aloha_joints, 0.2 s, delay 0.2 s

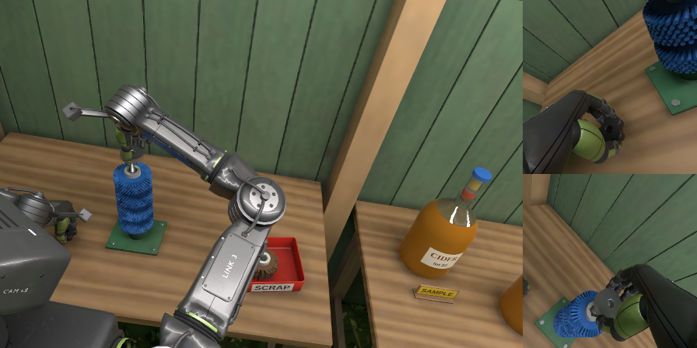R joints 107 19 -77 89 76 -86 54, 520 7 1064, 0 1 -100, 95 30 1, 44, tips 16 22 124, 21 81 125, 4 83 125, -12 74 121, -28 78 109. L joints 109 40 -127 125 49 -70 110, 453 167 805, 0 0 -100, -98 -22 0, 24, tips 14 -26 124, 26 -66 126, 4 -66 125, -10 -43 56, -22 -42 51. Torso joints 311. Base. Camera -165 -291 1674, 75 -1 -66, 12 -98 15
[1.899, 0.692, -2.211, 2.175, 0.849, -1.220, 1.923, 0.25, 0.014, -0.026, 0.124, 0.026, -0.066, 0.126, 0.004, -0.066, 0.125, -0.010, -0.043, 0.056, -0.022, -0.042, 0.051, 1.871, 0.330, -1.347, 1.561, 1.328, -1.501, 0.940, 0.46, 0.016, 0.022, 0.124, 0.021, 0.081, 0.125, 0.004, 0.083, 0.125, -0.012, 0.074, 0.121, -0.028, 0.078, 0.109, 0.311, 0.000, 0.000, 0.000]

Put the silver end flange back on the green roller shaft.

[1.899, 0.692, -2.211, 2.176, 0.849, -1.220, 1.923, 0.10, 0.014, -0.045, 0.119, 0.022, -0.056, 0.123, 0.006, -0.052, 0.119, -0.011, -0.043, 0.055, -0.021, -0.041, 0.051, 1.869, 0.325, -1.373, 1.599, 1.293, -1.513, 0.961, 0.30, 0.017, 0.057, 0.111, 0.020, 0.057, 0.121, 0.004, 0.069, 0.122, -0.012, 0.070, 0.120, -0.028, 0.078, 0.109, 0.311, 0.000, 0.000, 0.000]
